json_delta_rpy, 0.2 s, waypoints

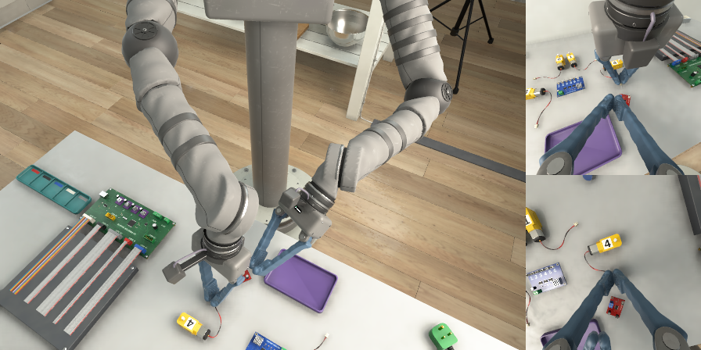R 719 -38 20, 22 -14 -97, -54 -84 0, 0. L 666 41 52, 58 -57 -58, -76 -63 -15, 0. Camera 957 89 724, -61 -8 -79, -11 99 -1

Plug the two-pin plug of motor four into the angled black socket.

{"right": {"position": {"x": -13.3, "y": 7.9, "z": 22.2}, "rotation": {"roll": 1.6, "pitch": 2.3, "yaw": -8.1}, "grip": 0.31}, "left": {"position": {"x": -2.9, "y": 27.5, "z": 15.5}, "rotation": {"roll": -0.1, "pitch": 4.1, "yaw": -12.2}, "grip": 0.32}}
